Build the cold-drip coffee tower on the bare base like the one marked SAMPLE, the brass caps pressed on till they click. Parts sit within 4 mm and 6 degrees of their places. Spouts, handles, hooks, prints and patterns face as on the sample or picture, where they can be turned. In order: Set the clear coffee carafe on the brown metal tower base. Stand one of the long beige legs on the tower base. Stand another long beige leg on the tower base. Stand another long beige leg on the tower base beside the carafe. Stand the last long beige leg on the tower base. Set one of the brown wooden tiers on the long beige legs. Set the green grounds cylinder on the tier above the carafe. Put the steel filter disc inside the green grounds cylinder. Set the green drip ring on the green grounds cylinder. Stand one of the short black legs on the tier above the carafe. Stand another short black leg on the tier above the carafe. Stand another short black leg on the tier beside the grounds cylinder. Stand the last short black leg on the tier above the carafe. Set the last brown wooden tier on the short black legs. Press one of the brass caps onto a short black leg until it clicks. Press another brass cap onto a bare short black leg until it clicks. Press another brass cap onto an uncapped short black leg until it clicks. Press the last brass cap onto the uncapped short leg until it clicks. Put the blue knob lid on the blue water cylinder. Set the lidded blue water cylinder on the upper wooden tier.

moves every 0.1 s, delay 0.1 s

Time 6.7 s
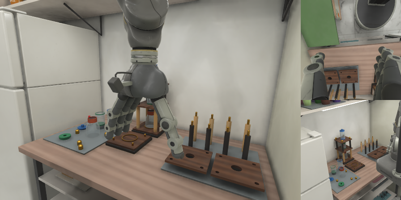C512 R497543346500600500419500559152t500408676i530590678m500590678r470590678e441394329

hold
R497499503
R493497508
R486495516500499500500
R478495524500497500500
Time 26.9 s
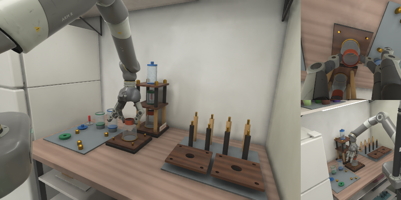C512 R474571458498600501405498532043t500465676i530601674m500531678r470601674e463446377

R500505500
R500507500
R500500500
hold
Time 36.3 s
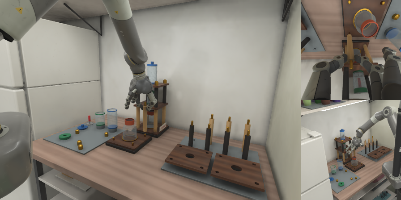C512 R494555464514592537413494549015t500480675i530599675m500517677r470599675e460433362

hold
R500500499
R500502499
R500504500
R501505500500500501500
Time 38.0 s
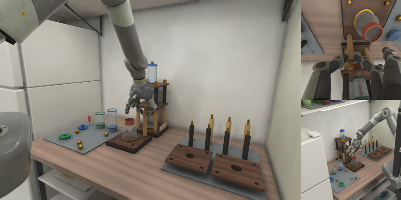C512 R494562464513592537413493549014t500480675i530599675m500518677r470599675e462436365

R500510500
R501510499
R500510499
R500512499
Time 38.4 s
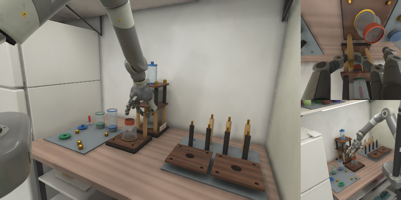C512 R495563464514592538413493549014t500480674i530599675m500518677r470599675e463436366

R500514499
R500516499
R500501500
R500500500499500501500
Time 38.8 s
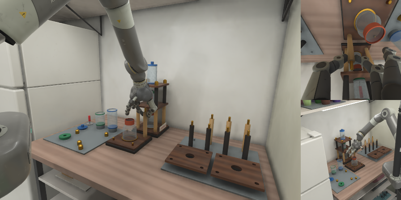C512 R495563464514591538413493549014t500480674i530599675m500518677r470599675e463437366

hold
hold
hold
R500502500
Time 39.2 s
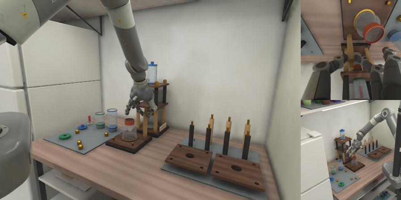C512 R495563464513592538413492549014t500480674i530599675m500518677r470599675e463437366

R500502498t500514495m500477491
R499501498t500499500m500499500
Rt500499500m500501500
Rt500498500m500502500
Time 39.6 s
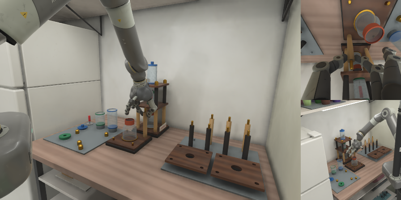C512 R494563464513592538413492549017t500478675i530599675m500519678r470599675e463436365

Rt500497500m500503500
Rt500491500i500507496m500509500r500507496
R501495500t500485501i500514491m500514500r500514491
R501486500t500489501i500519487m500511500r500519487
